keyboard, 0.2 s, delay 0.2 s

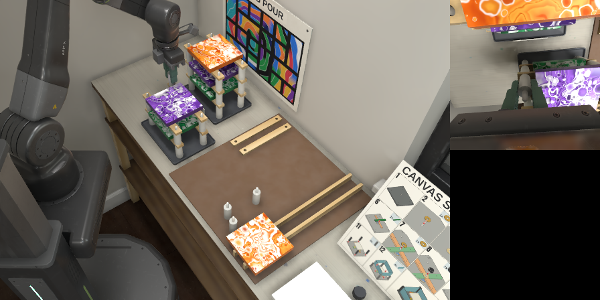R -166 951 1063, 0 100 0, 58 0 -81, 20. Base. Camera 1919, 0 78 63, 100 0 0

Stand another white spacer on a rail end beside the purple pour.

> z15
